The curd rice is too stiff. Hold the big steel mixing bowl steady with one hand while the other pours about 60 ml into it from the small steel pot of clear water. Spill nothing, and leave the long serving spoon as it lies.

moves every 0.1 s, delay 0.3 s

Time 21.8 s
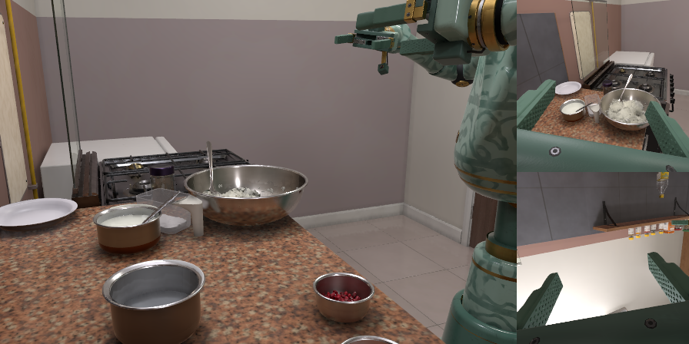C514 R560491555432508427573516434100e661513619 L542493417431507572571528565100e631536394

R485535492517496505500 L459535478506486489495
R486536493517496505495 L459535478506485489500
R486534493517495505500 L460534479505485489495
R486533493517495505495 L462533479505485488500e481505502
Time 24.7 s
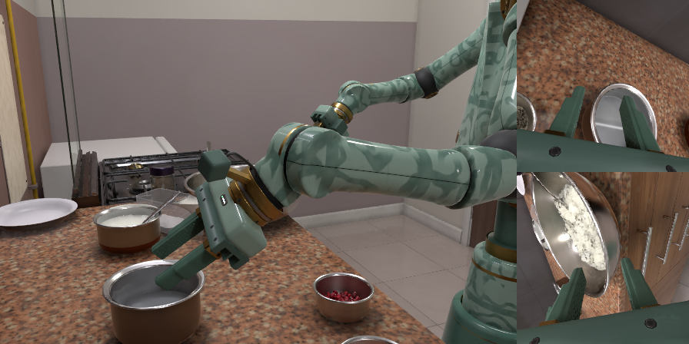C514 R529561540437564456553577536042e625520602 L469562376421561499473467590042e582534396

L495526507
L493527507500500500491
L491524506
L491521504
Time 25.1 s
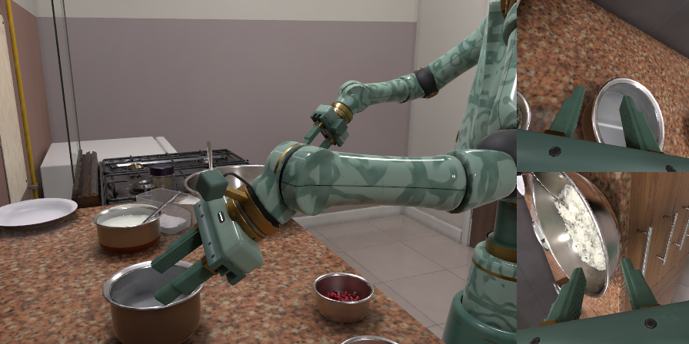C514 R529561540437564456553577536042e625520602 L468569378421561499473467590042e581534397

L492517503
L494511502500500500493
L496507501
L498504500
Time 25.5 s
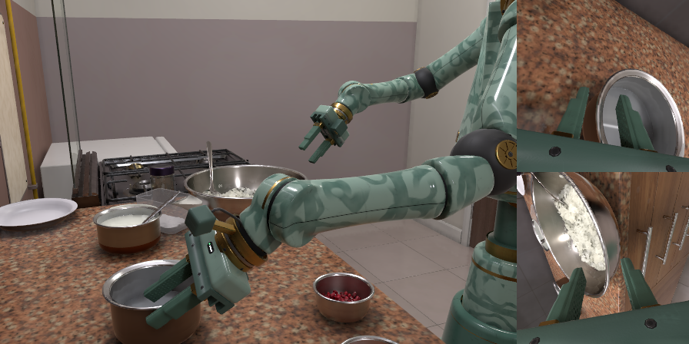C514 R529561540437564456553577536042e625520602 L464579380421561499473466590033e576534402

hold
hold
L500500500500500500493
hold
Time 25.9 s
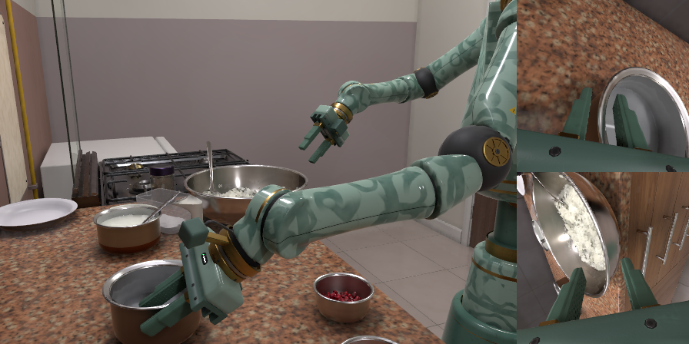C514 R529561540437564456553577536042e625520602 L462582381421561499473467590026e573533404

hold
L501499500
L501499500500500500494
hold
hold
